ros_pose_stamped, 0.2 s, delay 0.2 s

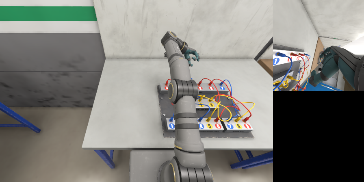R 587 -175 212, -54 -52 -67, 65 -76 6, 32, tips 13 8 92, 13 70 93, 5 37 62. Base. Head 0 50. Camera 17 159 652, 64 0 -77, 0 -100 0
pose: {position: {x: 0.5865, y: -0.1751, z: 0.2123}, orientation: {x: 0.860, y: 0.305, z: -0.373, w: 0.168}}
gripper: {position: 0.0324}
thumb: {thumb_x: 0.0127, thumb_y: 0.0082, thumb_z: 0.0916}
index: {index_x: 0.0126, index_y: 0.0698, index_z: 0.0925}
middle: {middle_x: 0.0054, middle_y: 0.0365, middle_z: 0.0623}
base: {forward: 0.0000, left: 0.0000, turn_left: 0.000}
head: {pan: 0.001, tilt: 0.873}

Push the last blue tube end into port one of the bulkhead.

pose: {position: {x: 0.5866, y: -0.1750, z: 0.2165}, orientation: {x: 0.860, y: 0.304, z: -0.374, w: 0.169}}
gripper: {position: 0.0331}
thumb: {thumb_x: 0.0126, thumb_y: 0.0076, thumb_z: 0.0915}
index: {index_x: 0.0126, index_y: 0.0701, index_z: 0.0926}
middle: {middle_x: 0.0054, middle_y: 0.0365, middle_z: 0.0621}
base: {forward: 0.0000, left: 0.0001, turn_left: 0.000}
